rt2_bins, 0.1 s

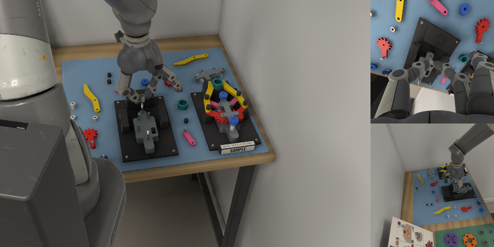R 482 -63 903, 4 -4 -100, 68 -73 5, 7, tips 0 -18 175, 30 95 176, 0 13 177, -30 97 176. Base. Camera -353 -259 1658, 70 6 -71, 14 -99 5

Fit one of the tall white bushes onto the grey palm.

0 128 128 127 128 128 128 255 128 128 128 128 128 128 128 128 128 128 128 128 128 128 128
